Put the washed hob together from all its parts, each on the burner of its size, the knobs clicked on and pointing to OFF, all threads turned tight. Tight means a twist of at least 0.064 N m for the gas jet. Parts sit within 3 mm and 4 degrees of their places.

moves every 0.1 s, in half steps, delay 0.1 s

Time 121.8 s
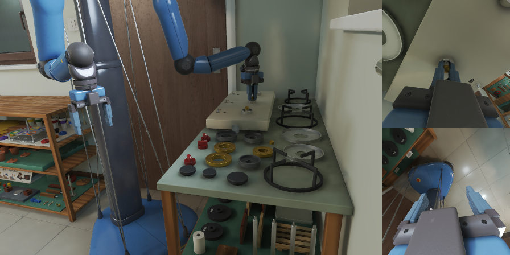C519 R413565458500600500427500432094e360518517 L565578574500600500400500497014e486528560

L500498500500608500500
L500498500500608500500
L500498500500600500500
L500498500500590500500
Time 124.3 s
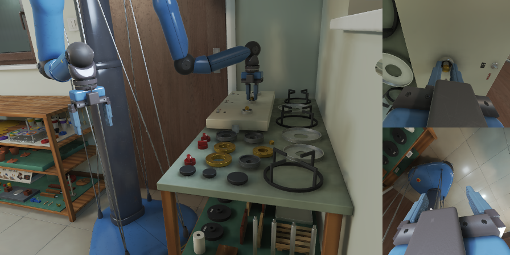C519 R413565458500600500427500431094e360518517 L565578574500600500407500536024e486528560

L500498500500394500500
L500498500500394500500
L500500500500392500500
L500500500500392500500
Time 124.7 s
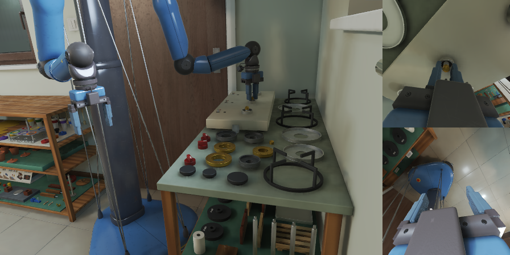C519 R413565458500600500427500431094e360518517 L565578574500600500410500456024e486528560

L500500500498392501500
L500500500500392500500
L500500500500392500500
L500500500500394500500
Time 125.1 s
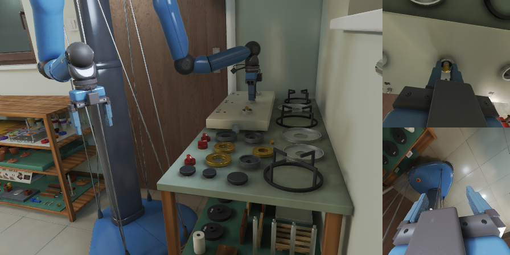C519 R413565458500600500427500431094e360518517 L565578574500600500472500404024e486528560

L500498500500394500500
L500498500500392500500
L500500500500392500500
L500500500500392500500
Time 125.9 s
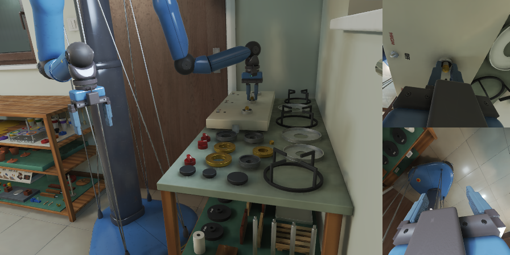C519 R413565458500600500427500431094e360518517 L565578574500600500599500489024e487528560

L500500500500392500500
L500500500500392500500
L500500500500392500500
L500500500500392500500
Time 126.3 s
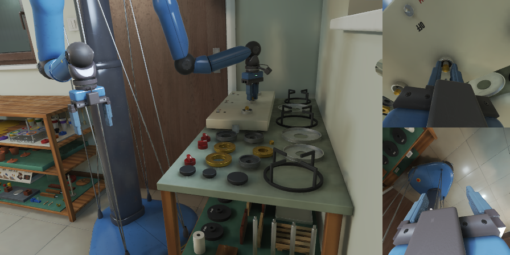C519 R413565458500600500427500431094e360518517 L565578574499600500582500557024e487528560

L500498500502400499500
L500498500502412499500
L498500501500436500500
L498500501500470500500
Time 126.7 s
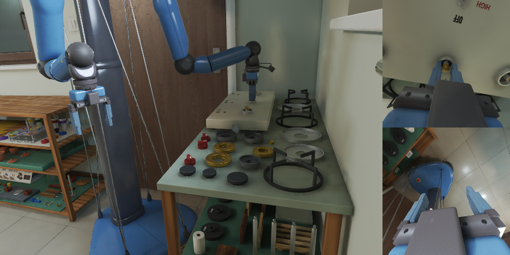C519 R413565458500600500427500431094e360518517 L565578574500600500520500598024e487528560

hold
hold
L500500500500502500475
hold
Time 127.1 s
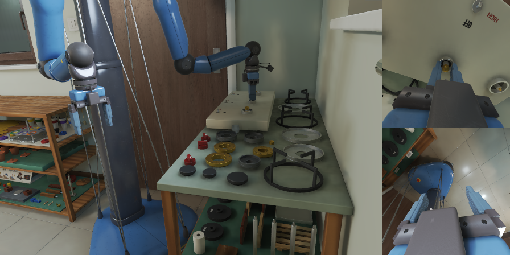C519 R413565458500600500427500431094e360518517 L565578574500600500507500600024e487528560

hold
hold
hold
L500500500
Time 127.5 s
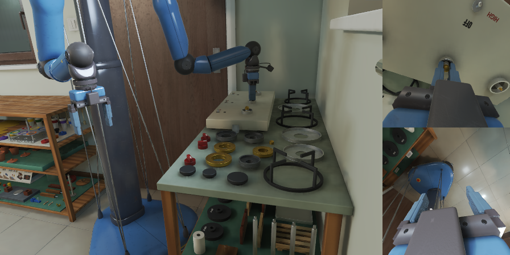C519 R412565458500600500427500432094e360518517 L565578574500600500508500600014e487528560

L500500500500502500500
L500500500500514500500
L500500500500534500500
L500500500500566500500
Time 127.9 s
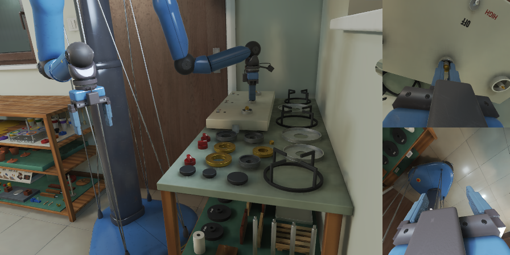C519 R413565458500600500427500431094e360518517 L565578574500600500516500599014e487528560

L500500500500594500500
L500500500500606500500
L500500500500606500500
L500500500500606500500
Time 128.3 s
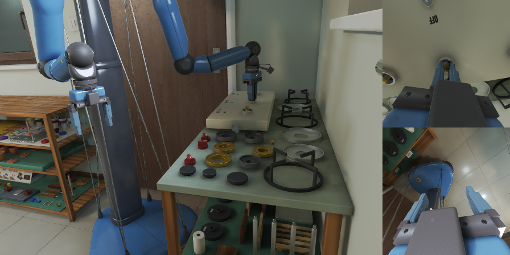C519 R413565458500600500427500431094e360518517 L565578574500600500576500565014e486528560

L501498502500608500500
L501498502500608500500
L501498502500608500500
L501498502500608500500
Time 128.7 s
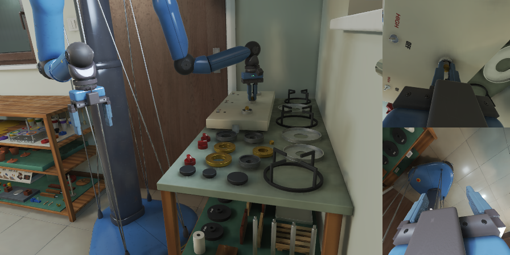C519 R412565458500600500427500432094e360518517 L565578574500600500599500488014e486528560

L501498502500608500500
L501498502500608500500
L501498502500606500500
L501498502500608500500
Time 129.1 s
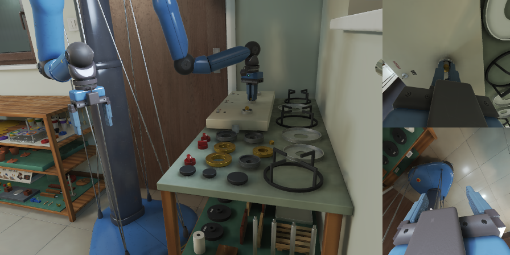C519 R412565458500600500427500432094e360518517 L564578574500600500559500419014e486528560

L503498500500608500500
L503498500500608500500
L503498500500608500500
L503498500500606500500
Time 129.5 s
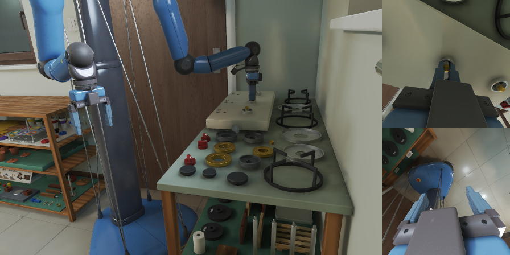C519 R412565458500600500427500431094e360518517 L564578574500600500480500402014e486528560

L503498500500606500500
L502498499500608500500
L502498499500608500500
L502498499499608498500
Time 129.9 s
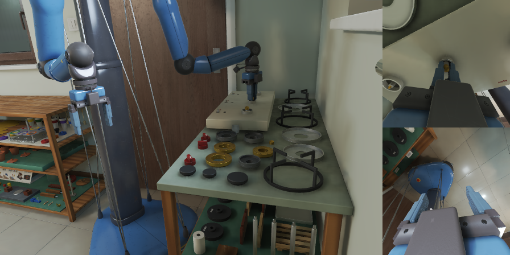C519 R413565458500600500427500431094e360518517 L564578574500600500410500457014e486528560

L502498499499608498500
L500498500500608500500
L500498500500608500500
L500498500500606500500
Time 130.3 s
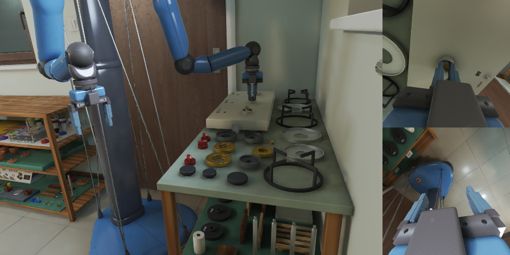C519 R413565458500600500427500431094e360518517 L565578574500600500404500527014e487528560

L500498500500606500500
L500498500500596500500
L500498500500578500500
L500498500500546500500
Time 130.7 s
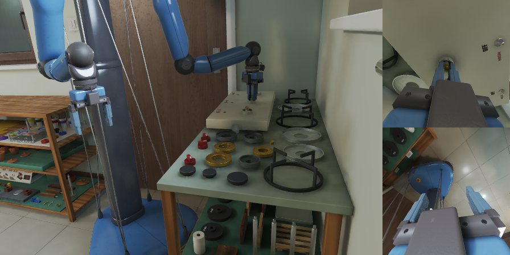C519 R413565458500600500427500432094e360518517 L565578574500600500448500586014e487528560

L500498500500516500500
hold
hold
L500498500500500500510
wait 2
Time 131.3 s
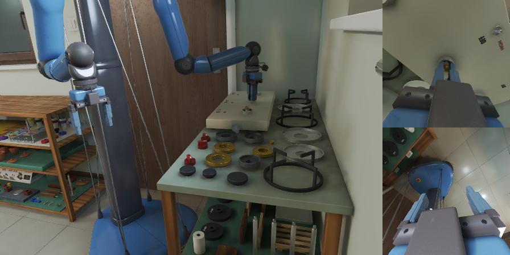C519 R413565458500600500427500431094e360518517 L565578574500600500461500592014e487528560

hold
hold
hold
L500500500500496500500
L500500500500484500500
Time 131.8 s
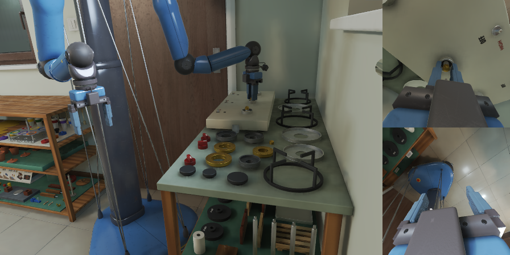C519 R413565458500600500427500431094e360518517 L565578574500600500460500592024e487528560

L500500500500466500500
L500498500500434500500
L500498500500406500500
L500500500500396500500
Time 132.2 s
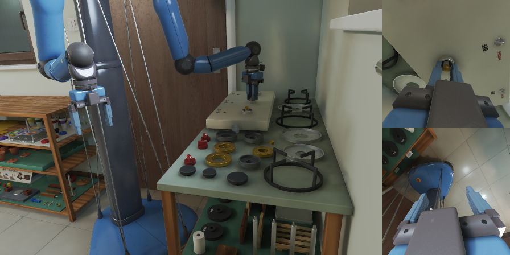C519 R413565458500600500427500431094e360518517 L565578574500600500436500577024e487528560

L500500500500394500500
L500500500500392500500
L500500500500392500500
L499500498500392500500
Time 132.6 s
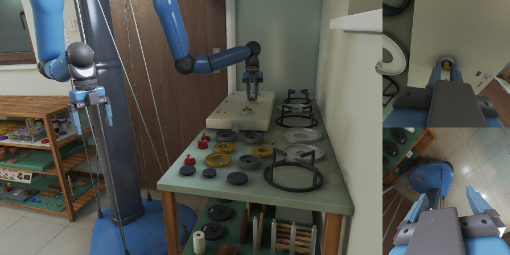C519 R413565458500600500427500431094e360518517 L565578574500600500400500506024e487528560

L499500498500392500500
L500498500500392500500
L500498500500392500500
L500500500500392500500
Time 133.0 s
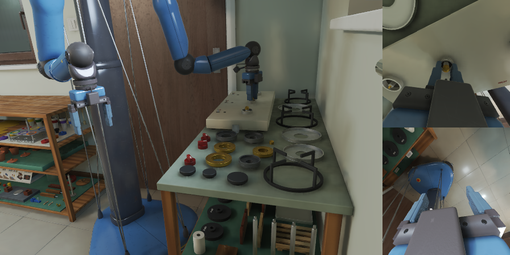C519 R413565458500600500427500431094e360518517 L565578574500600500428500431024e486528560

L498500501500394500500
L498500501500392500500
L500500500500392500500
L500500500500392500500
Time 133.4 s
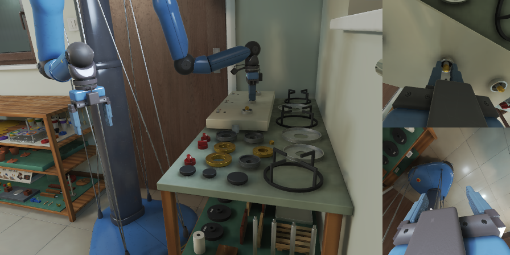C519 R413565458500600500427500431094e360518517 L565578574500600500513500401024e486528560

L500498500500394500500
L500498500500394500500
L500500500500392500500
L500500500500392500500
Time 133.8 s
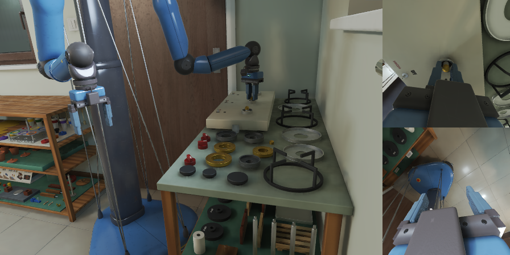C519 R413565458500600500427500431094e360518517 L565578574500600500574500433024e486528560

L500500500500392500500
L500500500500392500500
L500500500500394500500
L500498500500392500500
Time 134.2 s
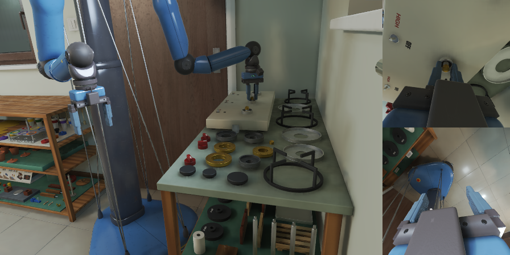C519 R413565458500600500427500431094e360518517 L565578574500600500600500510024e487528560

L500498500500392500500
L500500500500394500500
L500500500500394500500
L500500500502404499500
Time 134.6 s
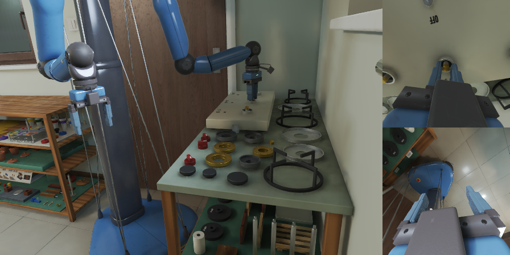C519 R413565458500600500427500431094e360518517 L565578574499600500561500579024e487528560

L500500500502422499500
L500500500500456500500
L500498500500484500500
hold
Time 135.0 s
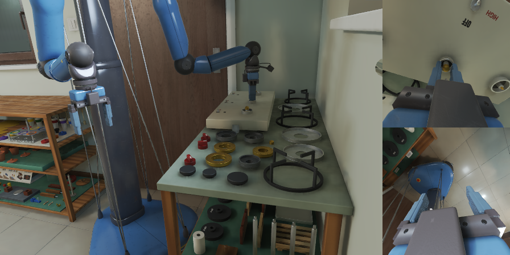C519 R413565458500600500427500431094e360518517 L565578574500600500508500600024e487528560

hold
hold
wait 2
L500502500
hold
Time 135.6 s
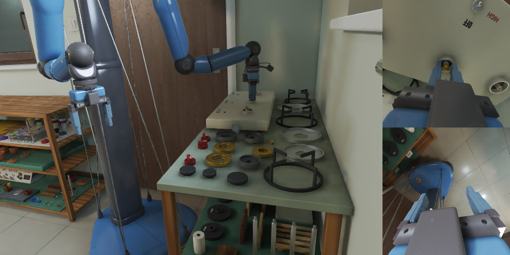C519 R413565458500600500427500431094e360518517 L565578574500600500507500600024e487528560

hold
hold
L500500500500500500476
hold
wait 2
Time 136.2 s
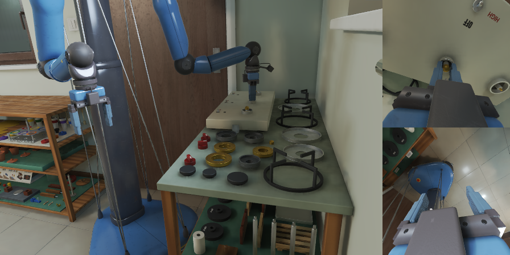C519 R413565458500600500427500431094e360518517 L565578574500600500507500600015e487528560

hold
hold
L500498500500508500500
L500498500500524500500
L500498500500548500500
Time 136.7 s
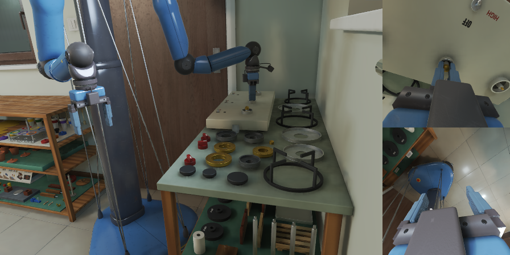C519 R413565458500600500427500431094e360518517 L565578574500600500512500599015e487528560

L500498500500576500500
L498498501500596500500
L498498501500602500500
L498498501500600500500
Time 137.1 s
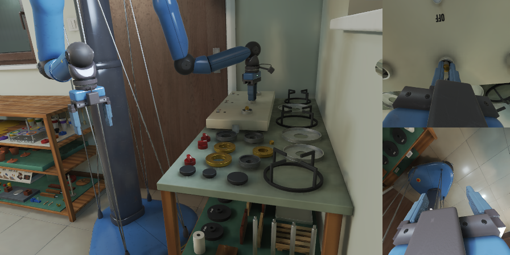C519 R413565458500600500427500432094e360518517 L565578574500600500574500567015e486528560

L500498500500600500500
L501498502500600500500
L501498502500602500500
L501498502500602500500
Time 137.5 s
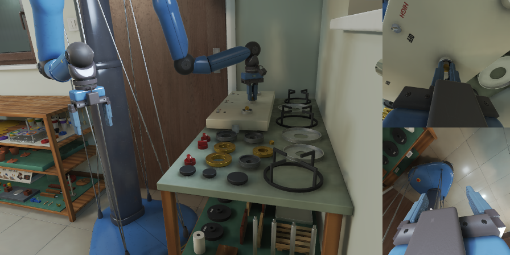C519 R412565458500600500427500432094e360518517 L565578574500600500600500497015e486528560

L501498502500600500500
L501498502500600500500
L501498502500602500500
L501498502500602500500
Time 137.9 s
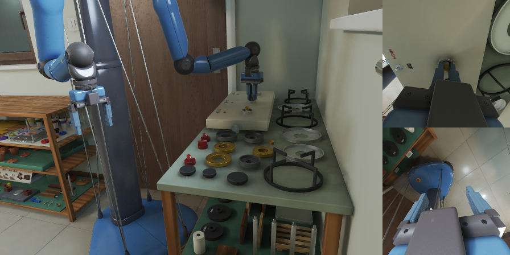C519 R412565458500600500427500431094e360518517 L564578574500600500569500428015e486528560

L501498502500600500500
L503498500500602500500
L503498500500602500500
L503498500500600500500
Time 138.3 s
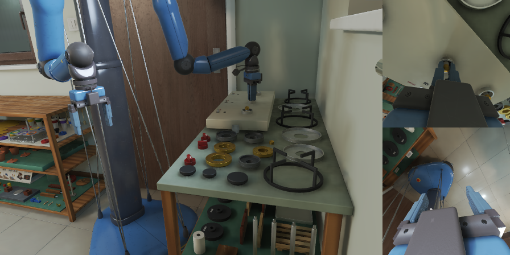C519 R412565458500600500427500431094e360518517 L564578574500600500509500400015e486528560

L503498500500600500500
L503498500502602499500
L503498500502602499500
L502498499500600500500
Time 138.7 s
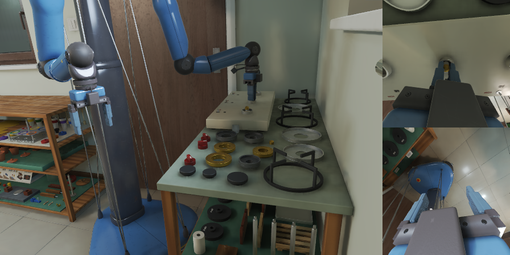C519 R413565458500600500427500431094e360518517 L564578574500600500429500429015e486528560

L502498499500600500500
L502498499499600498500
L502498499499602498500
L502498499500602500500
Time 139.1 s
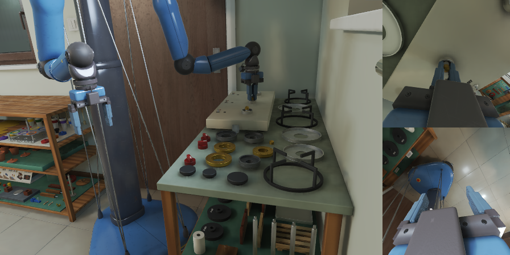C519 R413565458500600500427500431094e360518517 L565578574500600500401500488015e486528560

L500498500500602500500
L500498500500598500500
L500498500500588500500
L500498500500564500500
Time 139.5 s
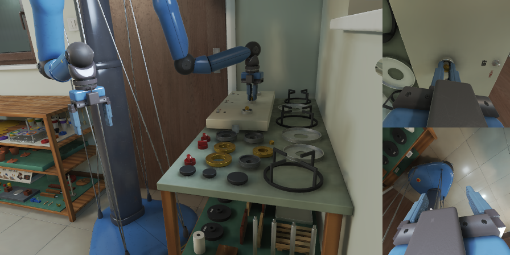C519 R413565458500600500427500432094e360518517 L565578574499600500424500565015e487528560

L500498500500530500500
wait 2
L500498500500500500510
L500498500500500500509
hold
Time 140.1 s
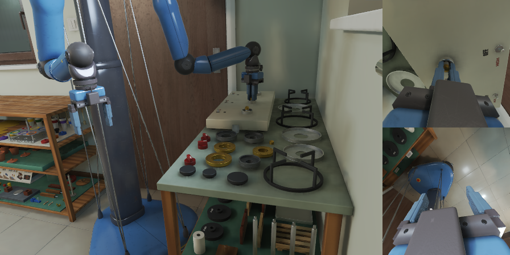C519 R413565458500600500427500431094e360518517 L565578574499600500433500574014e487528560

hold
hold
hold
L500500500500498500500
L500500500500484500500
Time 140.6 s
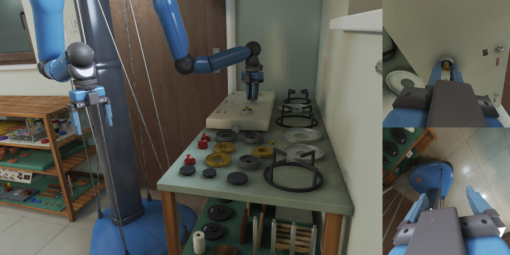C519 R413565458500600500427500431094e360518517 L565578574500600500433500574024e487528560

L499500498500466500500
L499500498500438500500
L500500500500412500500
L500500500500402500500
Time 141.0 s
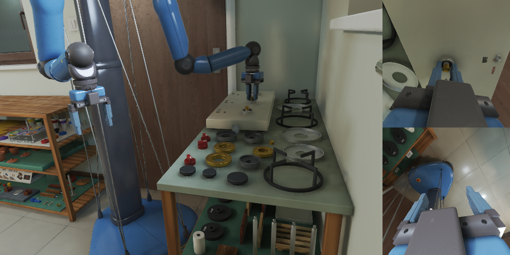C519 R413565458500600500427500431094e360518517 L565578574500600500411500545023e487528560

L500498500500400500500
L500498500500398500500
L500500500500398500500
L500500500500400500500
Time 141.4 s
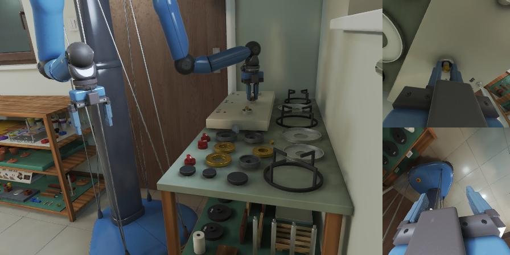C519 R413565458500600500427500431094e360518517 L565578574500600500402500479023e487528560

L500500500500400500500
L500500500500398500500
L500500500500398500500
L500500500500400500500
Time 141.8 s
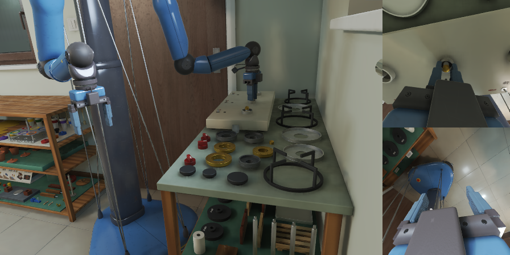C519 R413565458500600500427500431094e360518517 L565578574500600500445500417023e486528560

L500498500500400500500
L500498500500398500500
L500500500500400500500
L500500500500400500500
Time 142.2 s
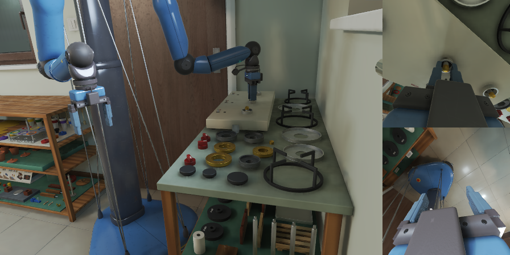C519 R413565458500600500427500431094e360518517 L565578574500600500518500402023e486528560

L500500500500400500500
L500500500500398500500
L498500501500398500500
L498498501500400500500
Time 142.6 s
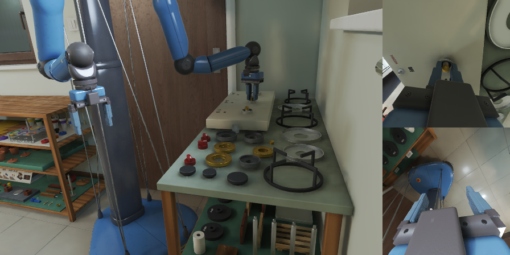C519 R413565458500600500427500431094e360518517 L565578574500600500582500443023e486528560

L500498500500398500500
L500500500500398500500
L500500500500400500500
L500500500500400500500
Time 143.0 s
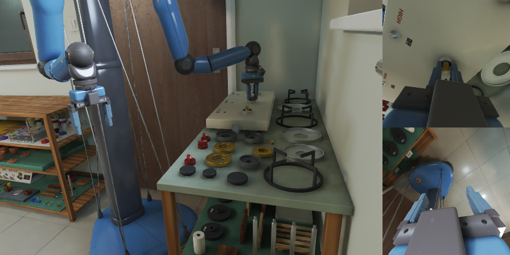C519 R413565458500600500427500431094e360518517 L565578574500600500597500526023e487528560

L500500500500398500500
L500500500500400500500
L500498500500402500500
L500498500500408500500
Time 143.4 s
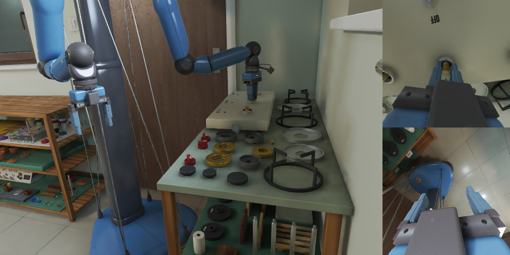C519 R413565458500600500427500431094e360518517 L565578574500600500551500586023e487528560

L500500500500422500500
L500500500500454500500
hold
hold
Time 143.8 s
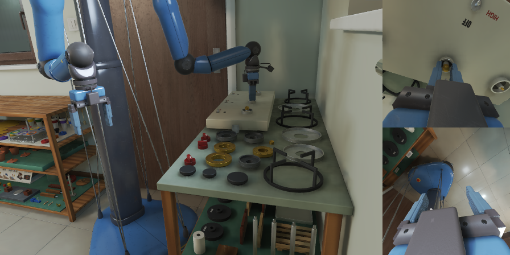C519 R413565458500600500427500431094e360518517 L565578574500600500507500600023e487528560

hold
L500500500500500500476
hold
hold
hold
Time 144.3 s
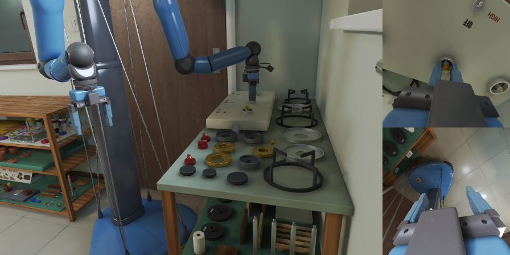C519 R413565458500600500427500431094e360518517 L565578574500600500507500600015e487528560

hold
hold
L500498500500508500500
L500498500502524499500
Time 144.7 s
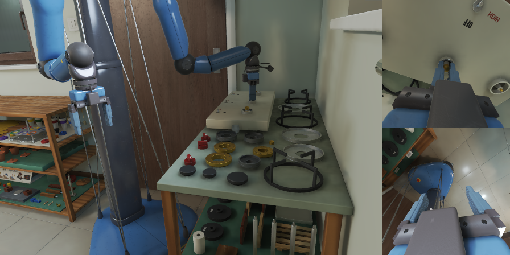C519 R413565458500600500427500432094e360518517 L565578574500600500509500600014e487528560

L500498500502550499500
L498500501500582500500
L498500501500602500500
L498500501500606500500
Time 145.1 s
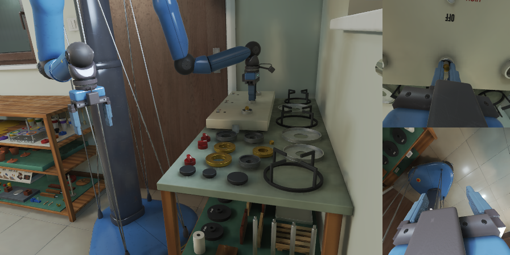C519 R413565458500600500427500432094e360518517 L565578574500600500552500585015e486528560

L500500500500606500500
L500500500500608500500
L500500500500608500500
L500500500500608500500
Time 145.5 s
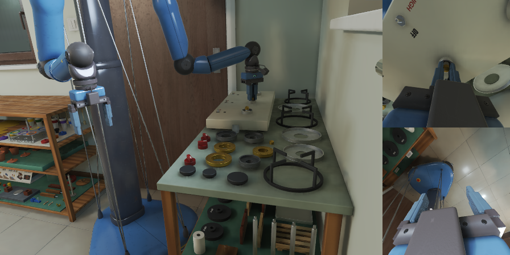C519 R413565458500600500427500431094e360518517 L565578574500600500599500511015e486528560

L500498500500608500500
L500498500500608500500
L500500500500608500500
L500500500500608500500
